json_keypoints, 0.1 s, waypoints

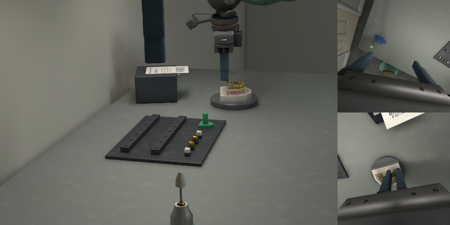R 611 -719 72, -1 -6 -100, -14 -99 6, 13. L 773 72 319, 0 0 -100, 0 -100 0, 110. Base. Camera 762 698 437, 0 -95 -31, -100 1 -4
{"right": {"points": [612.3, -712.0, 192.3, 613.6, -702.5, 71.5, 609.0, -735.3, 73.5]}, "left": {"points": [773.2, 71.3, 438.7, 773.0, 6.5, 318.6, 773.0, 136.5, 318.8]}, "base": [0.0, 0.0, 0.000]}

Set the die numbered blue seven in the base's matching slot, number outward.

{"right": {"points": [611.1, -712.9, 189.0, 611.5, -710.0, 68.6, 608.8, -729.8, 69.8]}, "left": {"points": [773.5, 71.9, 438.4, 773.4, 7.0, 318.4, 773.4, 137.0, 318.5]}, "base": [0.3, -0.1, 0.000]}
